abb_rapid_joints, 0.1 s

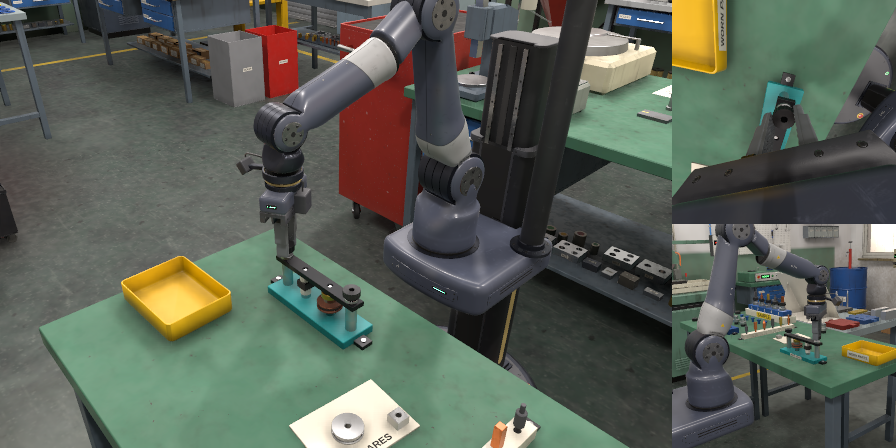R joints 6 24 88 0 68 -127, 478 -43 921, 0 0 -100, -86 -52 0, 28. Torso joints 397. Base. Camera 999 660 1475, -58 -64 -51, -74 67 1
MoveAbsJ [6.0,23.7,88.0,0.2,68.4,-127.4], vmax, fine, tool0;
g_MoveTo 28.3;
Set_torso [397.0];
Set_base [0.0,0.0,0.0];

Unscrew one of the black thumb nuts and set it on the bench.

MoveAbsJ [6.1,23.5,87.8,0.1,68.8,-154.9], vmax, fine, tool0;
g_MoveTo 0.2;
